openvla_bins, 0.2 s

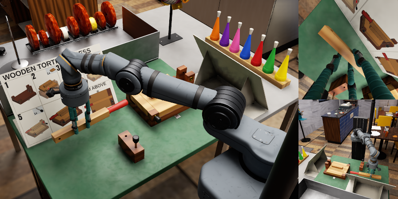R -269 102 1272, -2 76 65, -64 -50 58, 44. Base. Camera 993, 2 -76 -65

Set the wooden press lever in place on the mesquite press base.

136 121 124 130 118 118 69 128 128 128
